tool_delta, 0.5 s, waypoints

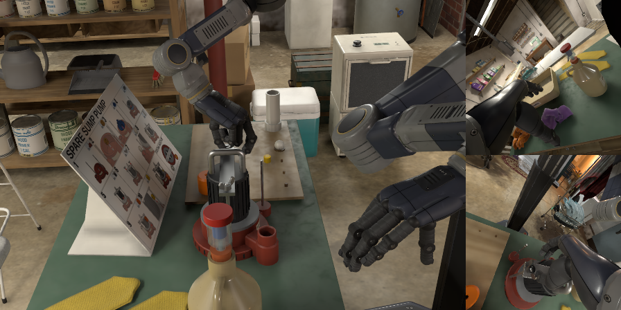R -29 586 1017, 0 100 0, 96 0 -29, 32, tips 12 27 123, 24 74 126, 6 73 125, -10 40 66, -21 39 60. L 181 478 533, -24 96 -13, 95 26 17, 96, tips 15 12 123, 21 -106 124, 4 -106 125, -13 -107 122, -28 -104 102. Base. Camera 789, -2 51 86, 100 5 0

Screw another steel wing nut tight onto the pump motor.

R520494501500500503512t503488501i500500500m500500500r500500500l500500500 L500500500500500500500 B500500500
